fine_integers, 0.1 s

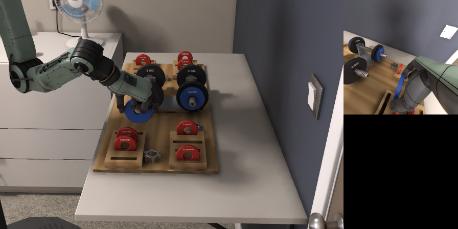R 362 -372 140, 19 30 -93, 84 -54 -1, 54, tips 19 6 149, 19 105 150, 8 54 76, -13 51 67. Base. Camera -144 -1385 738, 46 75 -48, 85 -52 1
36208,-37193,14046,-25655,-14074,-4671,5389,1879,640,14872,1901,10511,14996,789,5367,7632,-1347,5077,6743,0,0,0

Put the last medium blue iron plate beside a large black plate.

39439,-33341,12449,-25648,-14092,-4787,3857,2145,3876,14569,2241,7403,14706,789,5321,7655,-1344,5081,6732,-4,1,-3
